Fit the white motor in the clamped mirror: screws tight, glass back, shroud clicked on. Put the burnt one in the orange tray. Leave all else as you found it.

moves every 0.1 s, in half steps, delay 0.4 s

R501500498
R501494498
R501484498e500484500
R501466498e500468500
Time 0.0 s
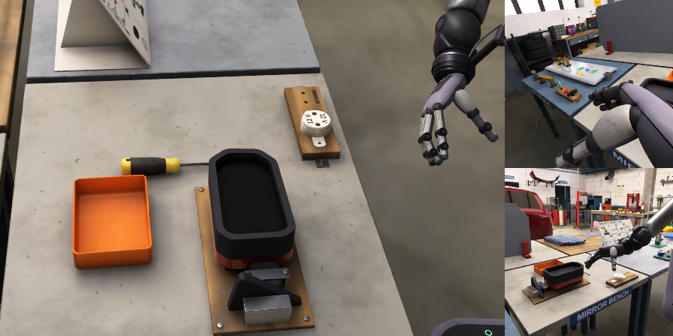C542 R588689481543551425413499450081t513490603i518589604m503590605r489590602e618621574

R501450498e501450498
R501436498e508440498
R501438498e507440497
R501440498e506442499
R501446498e500446500
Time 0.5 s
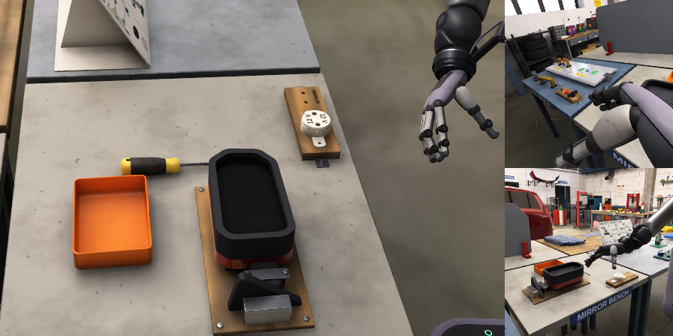C542 R588687481543551425413499450081t513490603i518589604m503590605r489590602e619619574

R499444497e500446500
R499446497e500446500
R499448497e497450501
R501450498e497448501
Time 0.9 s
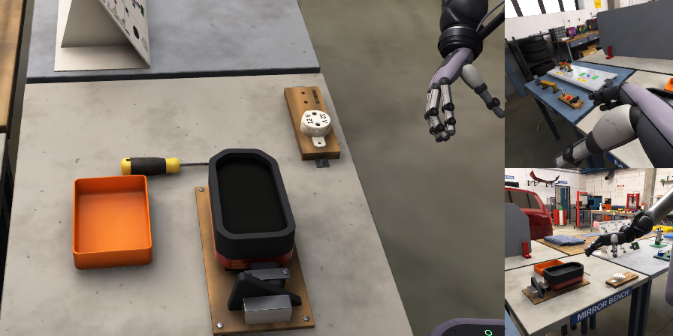C542 R588676481543551425413499450081t513490603i518589604m503590605r489590602e620609573

R501454498e492452502
R501466498e489462503
hold
hold
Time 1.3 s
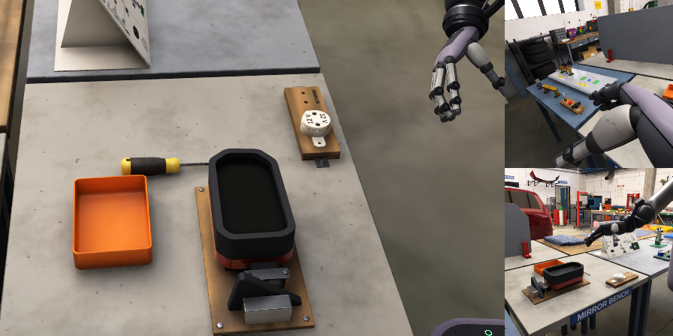C542 R588667481543551425413499450081t513490603i518589604m503590605r489590602e620600573

hold
hold
B502500501
B511500506
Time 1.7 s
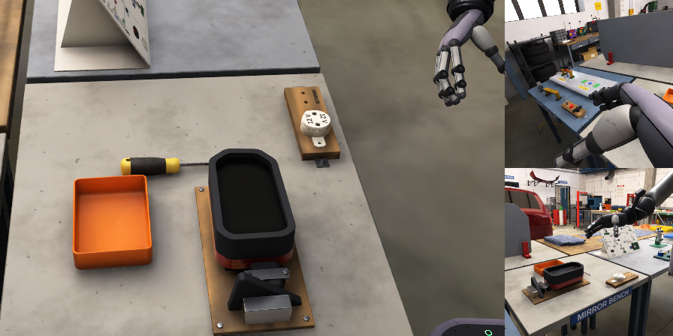C542 R588661481543551425413499450081t513490603i518589604m503590605r489590602e618593574

B525500513
B539501520
B551502525
B559502529
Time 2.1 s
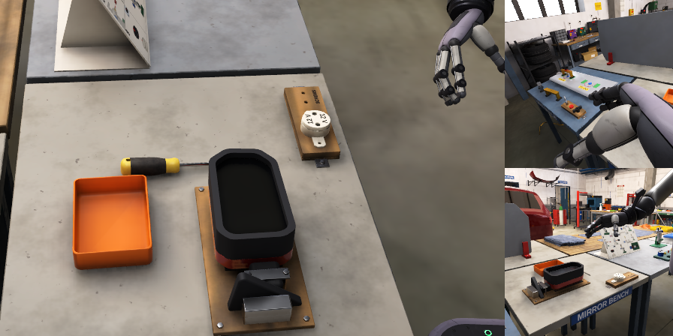C542 R588661480543551425413499450081t513490603i518589604m503590605r489590602e618593574

B562502531
B560502531
B555502528
B547502524
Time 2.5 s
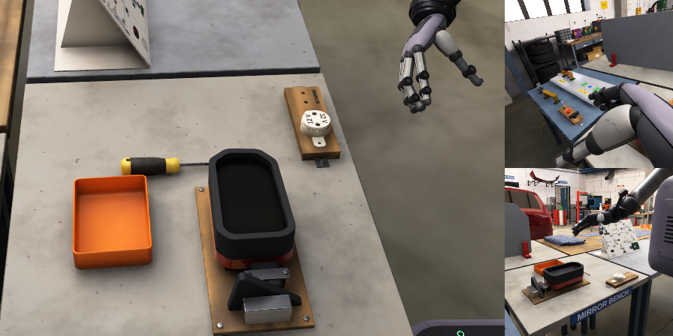C542 R571661475547551428417499445081t513490603i518589604m503590605r489590602e599593570

B535501518
B520500511
hold
hold
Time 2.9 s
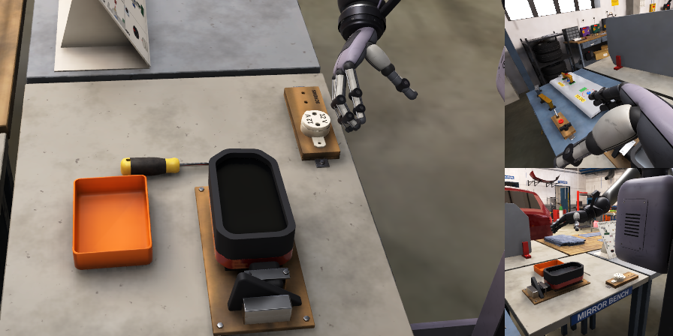C542 R549661465554551432422500438081t513490603i518589604m503590605r489590602e568593562

hold
hold
hold
hold
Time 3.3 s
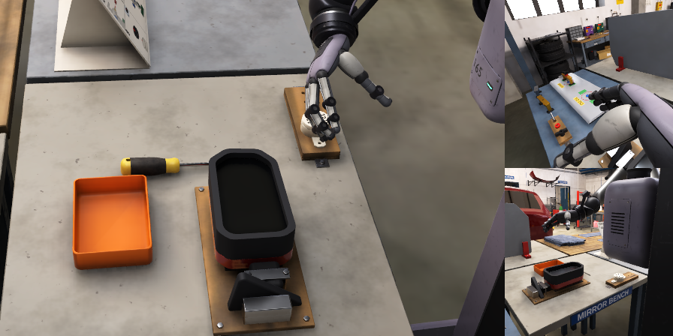C542 R543661461555551434424500436081t513490603i518589604m503590605r489590602e556593559

hold
hold
hold
Rr500496501
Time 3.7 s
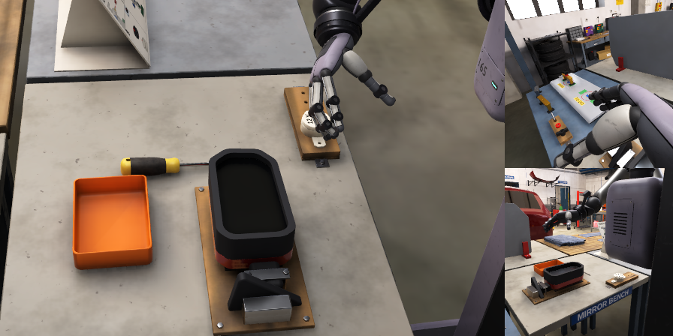C542 R543661462555551434423500436081t513490603i518589604m503590605r489590602e557593559

Ri501500500m501500500r500476499
Ri502500500r501449481
Rm502500500r502450459
Rr503472459
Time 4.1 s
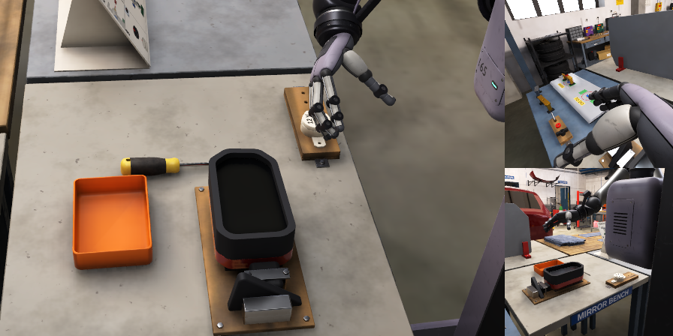C542 R543661462555551434423499436081t513490603i518589604m503590605r489590602e557593559

Rr502493472
hold
Rr500500495
R492508505505504503500t500506501i500491501m500493500
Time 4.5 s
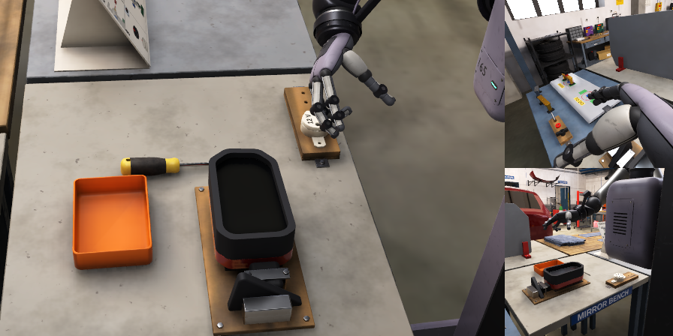C542 R543661462555551434423499436081t513490603i520589604m505590605r491535574e557593559

R470532519518516509500t500512501i500485501m500488500
R447556533531528514500t500512501i500487500m500488500
R434572542541534518500t500512500i500489500m500488500e513470456
R431578547545536518500t500512500m500488500e522446403
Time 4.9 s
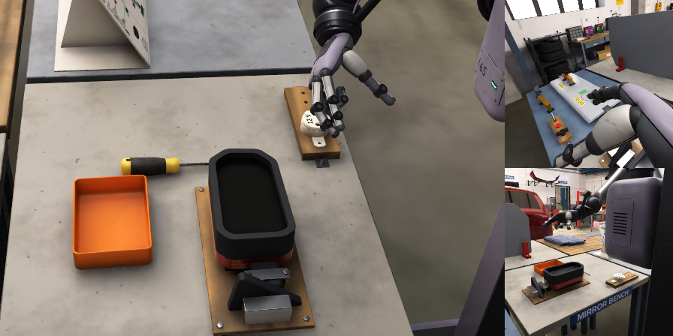C542 R543661462555551434423499436081t513490603i520589604m505589605r492534556e557593559

R430578546545538518500t500506500i500495500m500490500e530436356
R425578545546540521500t500506500i500495500m500495500e530448328
R424576547546540521500t500502500i500499500m500499500e529472316
R424576547545538523500t501517498i500493499m500493498r500500499
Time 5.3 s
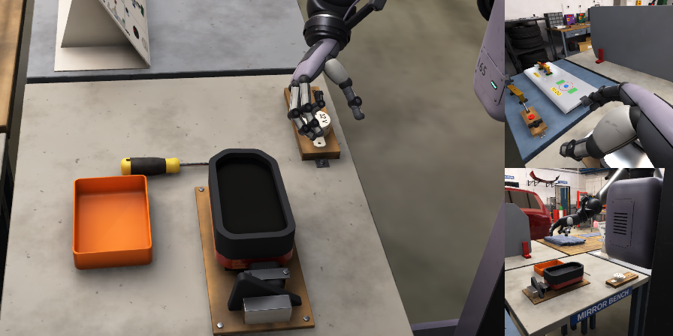C542 R534671467541565437415503448056t513504605i520572605m505574605r491534556e557592558

R425576545545538523500t500501500i500499500m500499500r501500500
R434570539540534520500t501517497i499490499m500491498r500500499e507540354
R458546523t499495501i500502501m500502501r500500501
R481522512513512506500
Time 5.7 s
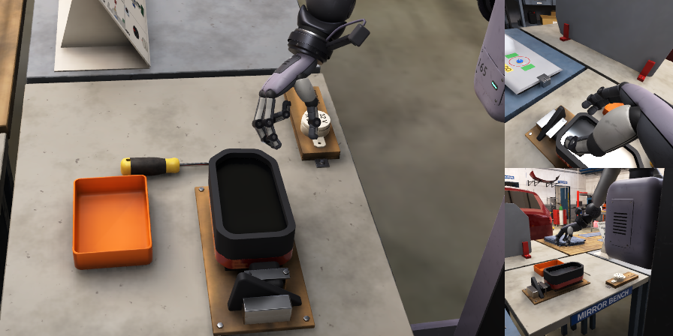C542 R521685476521584449405505469043t513511605i520567605m505567605r491534555e561583532

R495506504503504502500t499491501i501505500
hold
hold
hold
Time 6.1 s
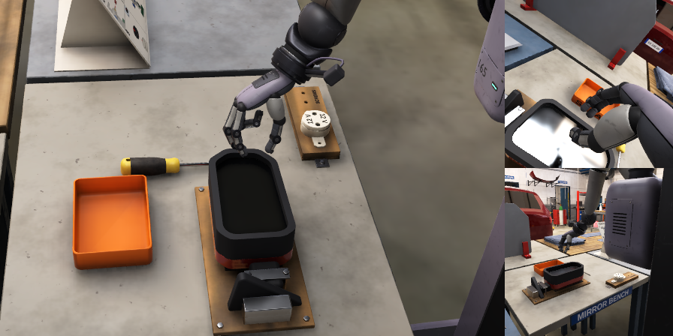C542 R511695482505594465401500486030t513520604i519563605m505562605r492534555e562588508

hold
hold
R503498499
hold
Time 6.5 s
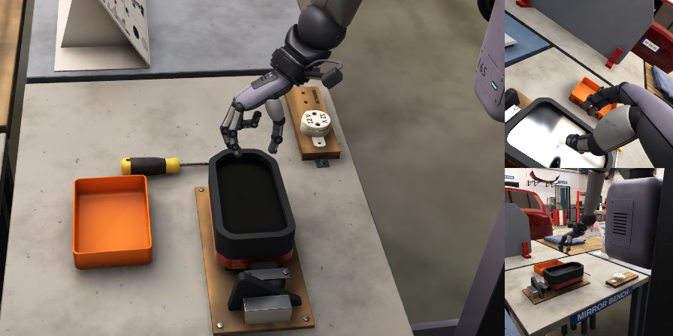C542 R510696483504594466401500487039t512514605i520566605m505565605r492534556e562589506

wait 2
R479530499504502500500t500505500i500495500m500495500e469522497
R456558499509504501500e441548497
R436582498512506500500t500502500i499500500m500499500e421568498
R430588499512508500500t501511498i499496500m500495499r500500499e423576499
R443582500511506502500t500501500i500500501m500499500e434574500
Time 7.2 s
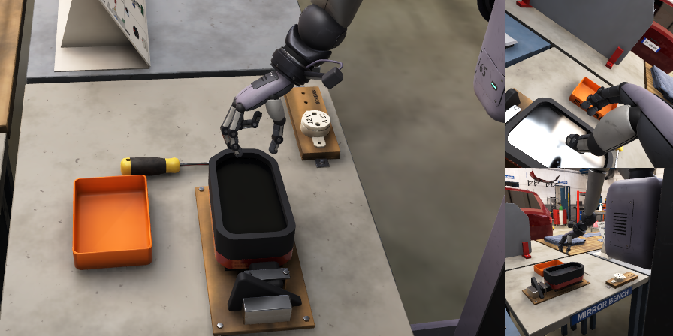C542 R511696483504594466401500487039t512514605i520566605m505565605r492534556e563588506

R462572500508506502500t501510498i500494499m500494498r500500498e448566496
R481560500t500496501i501500500m500501500r500500501
R493548500r500500501
R498530499m500503501
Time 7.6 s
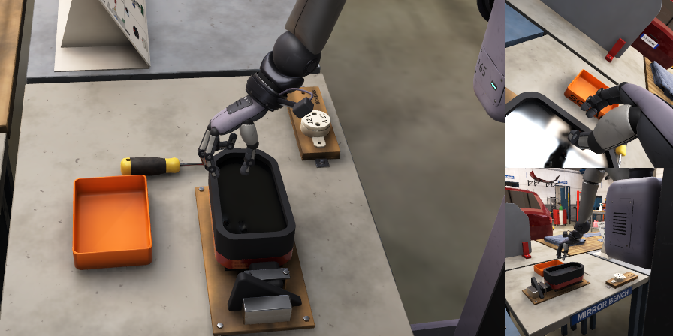C542 R500709483503596472400501491027t513521604i519561605m505560605r492534556e552598506

R500514500500500500500
hold
Rt500504500i500496500m500496500
Rt499505500i500495500m500495500
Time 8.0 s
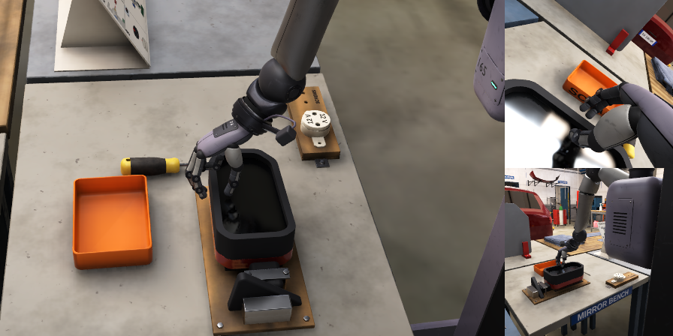C542 R497719483502597474400500492027t513520605i520560605m505560605r492534556e544607506

Rt499505500i500495500m500495500
Rt499505500i500494500m500495500
Rt499505500i500495500m500495500
Rt499505500i500494500m500495500
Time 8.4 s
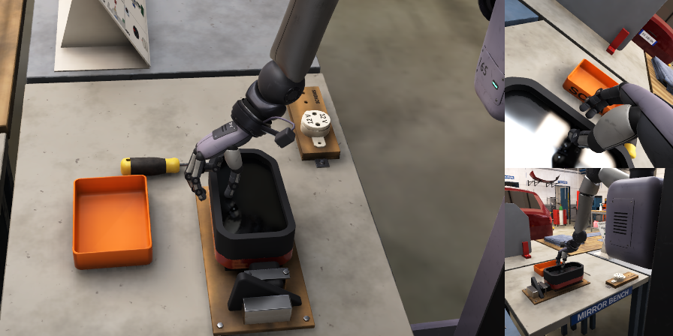C542 R496719483502597474400500492026t514520605i520559605m505558605r492534556e543609506

Rt499505500i500494500m500495500
Rt498505500i500494500m500495500
Rt498506500i499499500m500501500
Rt498506499i499500499m500501499
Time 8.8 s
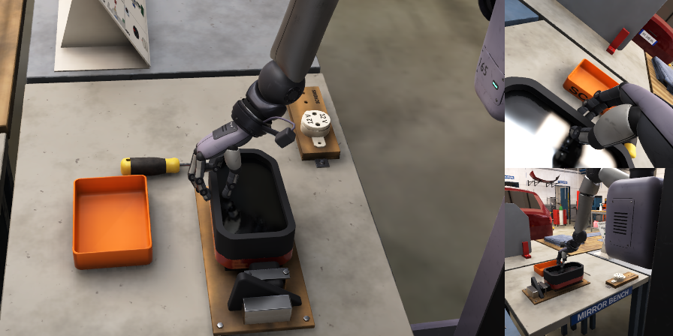C542 R497719483502597474400500492015t514524605i520552606m505552605r492534556e543609506

Rt499507498i499494498m500495498
Rt501521491i497485495m499487495r500500498
Rt503532482i496478491m498481490
R503504499t504536478i495478489m498480489r500500497
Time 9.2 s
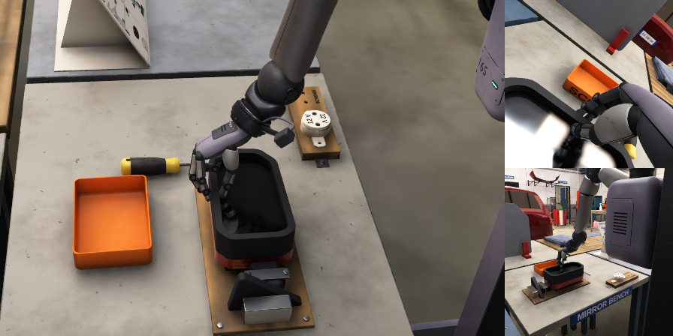C542 R496719483502597474400500492008t514529605i520549606m505550606r492534556e543609506

Ri496478489
Rr500500498
Rr500500498
hold
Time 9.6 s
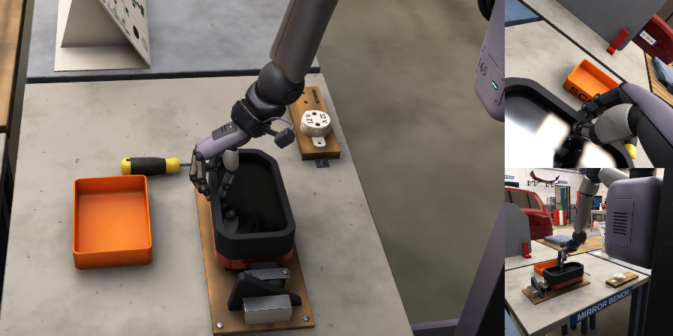C542 R496719483502597474400500492004t514531604i519547606m506548605r492534554e543609506

Rr500500498
hold
Rr500500498
R503498499
R504488500r500501498
R504478500
R504466500
R504448500
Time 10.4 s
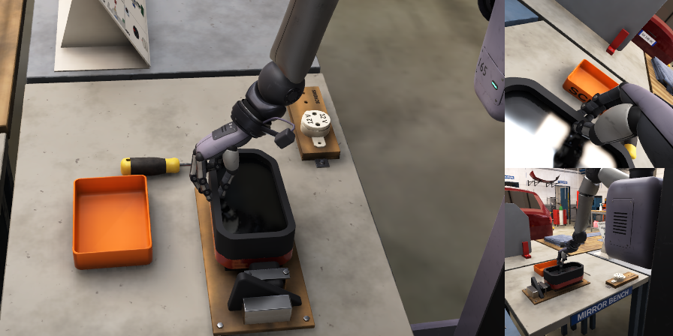C542 R496719483502597474400500492004t514531604i520547606m506548605r492534549e543609506

R506438499t504531483i496482491m498484491r500501499
R501444498501498498500t503529485i496483492m498485492
R501462498t504532482i496482491m498484491
Rt505535479i495481490m497482489
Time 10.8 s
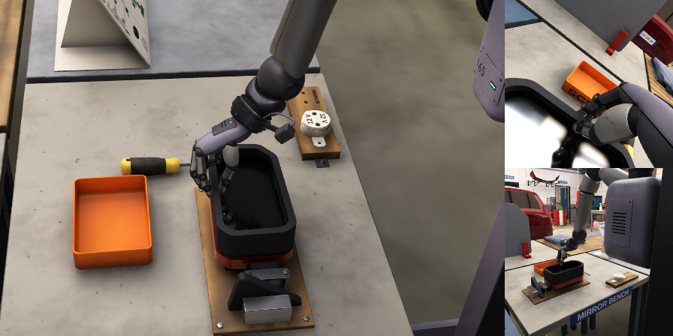C542 R496716483502597474400500492004t514531604i520547606m506548605r492535548e545607506

Rt506537477m496481488
Ri495481490
Ri495480490m498482489
R500498504t505535480i496481491m498483491
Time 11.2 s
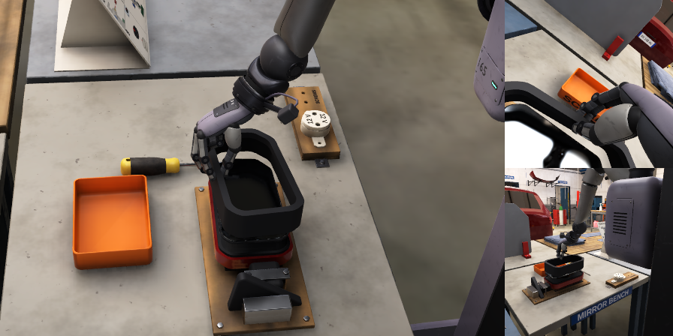C542 R497708483503597475400501492004t513530604i521546605m507548605r492536547e548600509

R493498538t504532483i496483492m498485492
R484498575501500498500t504529485i496484493m499486493
R479498607t503528486i497484493m499487493
R477498617500500496500t503526488i498485494
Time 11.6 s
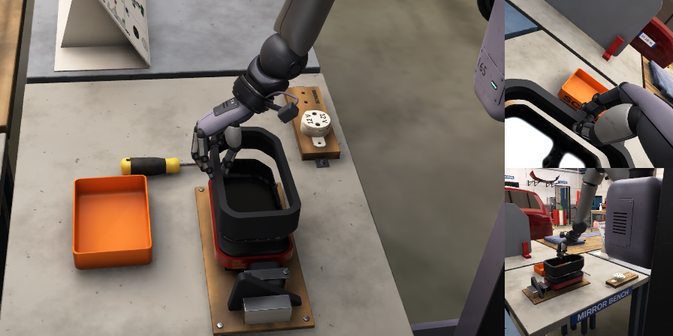C542 R497708483503597475400501492004t514530604i521546606m505547605r492536547e549599509

R478500620i498486494
R479500618500498496500t502525489i497487495m496488494
R479498618i496490496
R479498618t503525489m497489494
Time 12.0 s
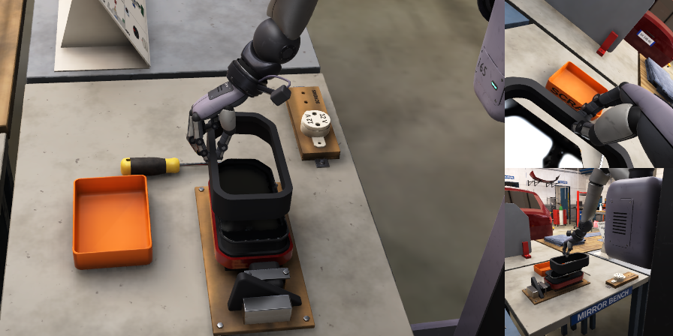C542 R494708496503597475400501492004t514530604i519547606m508547605r492536547e546599518

R477498617501498498500i497488495m498490495
R478500616499498497500
R478510616
R479522611499500497500t502524490m500491496
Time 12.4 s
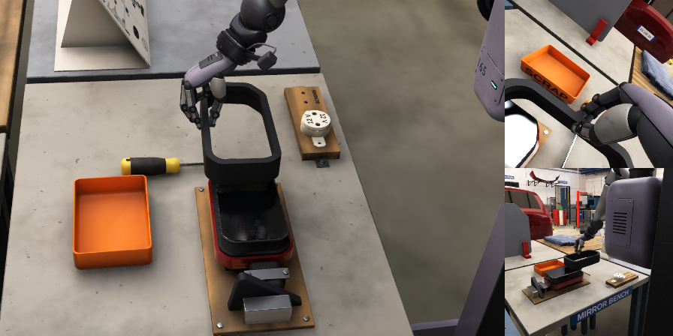C542 R490708516506597475400504491005t514529605i520547606m506547605r492536547e544600541

R482540597501500498500
R485554582
R486566569
R487570563
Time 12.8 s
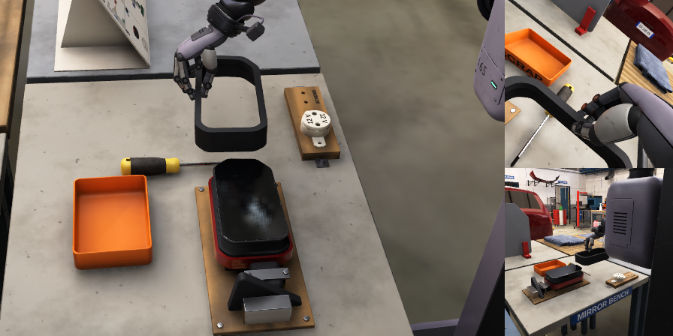C542 R487709535507596474401505490005t514529605i519547606m503546605r492536547e548606564

R490572558
R493568550
R497556536
R498542518
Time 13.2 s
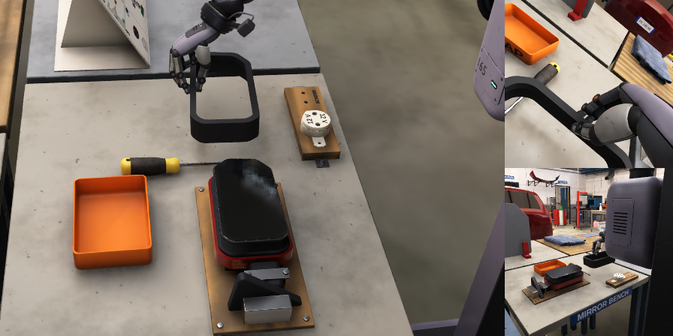C542 R484718549508596475401506489005t514529605i519547606m504547605r492536547e552620580

R501524506
hold
R501500498
hold
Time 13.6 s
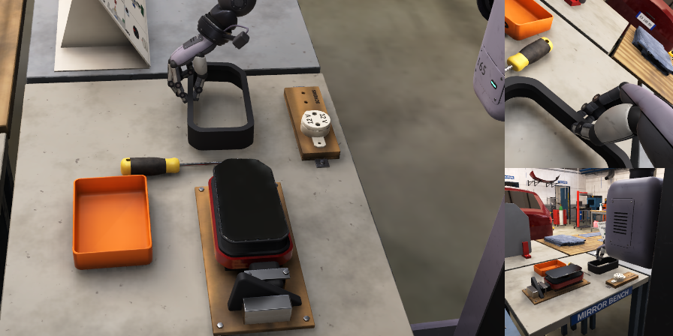C542 R483729558508596475401506489005t514529605i519547606m504547605r492536547e554634586

Rt501524490m501492496
hold
hold
hold
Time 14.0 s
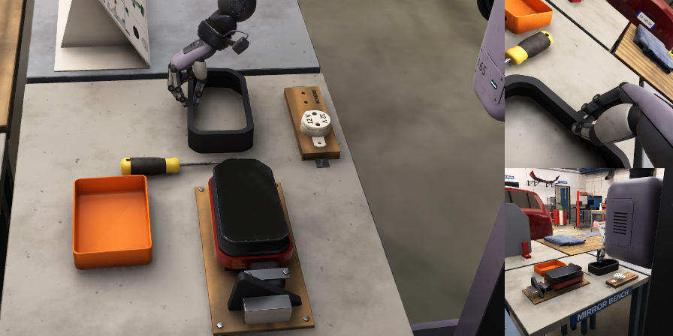C542 R483732558508596475401505490005t514529605i519547606m504547605r492536547e554637586

R500496496m499490495
hold
hold
hold
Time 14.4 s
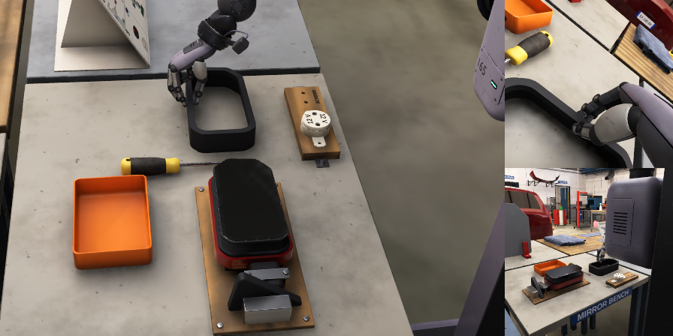C542 R483732558508596475401505490005t513529605i519547606m506547605r492536547e554637586

hold
Rt501512496i499494498m499495498
Rt499500500i500499500m500499500
Rt500499500i500502500m500502500
Rt500498500i500503500m500503500
